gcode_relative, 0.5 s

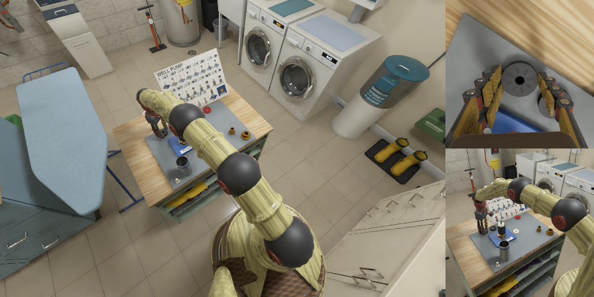R 729 421 837, 1 1 -100, 86 -51 0, 52. Camera 47 185 1732, 48 -10 -87, -19 -98 1

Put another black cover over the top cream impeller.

G91 G1 X-13.5 Y-18.8 Z91.6 A0.1 B-0.2 C-11.6 S42.9
